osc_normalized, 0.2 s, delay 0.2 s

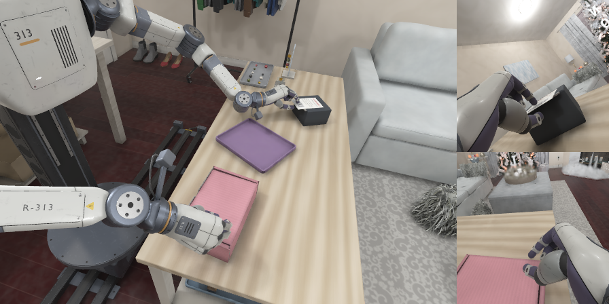R 655 -91 136, 8 67 -74, 100 -9 2, 4, tips 15 33 124, 16 60 125, 6 43 74, -10 40 66, -22 39 59. L 654 578 77, 64 54 -54, -42 -35 -84, 6, tips 15 -32 124, 16 -62 125, 6 -43 74, -10 -40 66, -21 -39 60. Base. Camera 786 -385 638, -29 68 -68, 90 44 6

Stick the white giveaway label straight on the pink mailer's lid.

[0.000, 0.000, 0.000, 0.000, 0.000, 0.000, 0.91, 0.000, 0.000, 0.000, 0.000, 0.000, 0.000, 0.000, 0.000, 0.000, 0.000, 0.000, 0.000, 0.000, 0.000, 0.000, 0.000, 0.000, 0.000, 0.000, 0.000, 0.000, 0.92, -0.006, -0.004, 0.003, 0.001, 0.002, 0.007, 0.000, 0.000, 0.000, 0.000, 0.000, 0.000, 0.003, 0.006, -0.003, 0.000, 0.000, 0.000]
